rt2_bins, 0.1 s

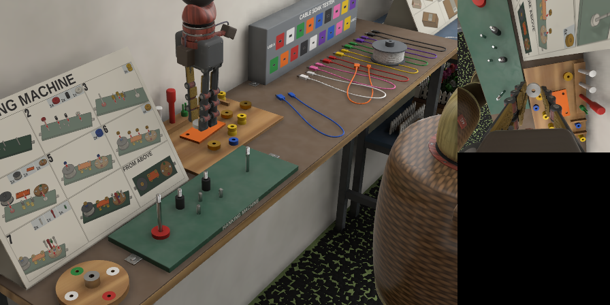R 571 137 121, 1 0 -100, 98 -18 1, 31. Base. Camera -178 1136 761, 48 -71 -51, -83 -56 0

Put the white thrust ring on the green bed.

0 112 127 134 128 128 128 254 128 128 128
